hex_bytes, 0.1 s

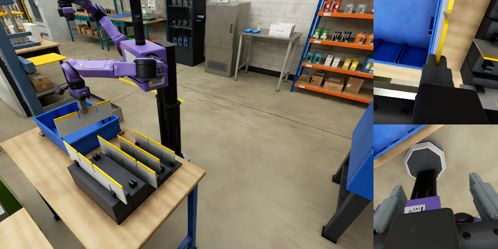R -668 218 1275, 0 100 0, -57 0 82, 94. L -514 508 848, -4 100 -6, 80 0 -59, 3. Base. Camera 763, 0 57 82, 100 1 0

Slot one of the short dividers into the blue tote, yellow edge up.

80080080080080080000082C7498157FF80080EFFF800800800
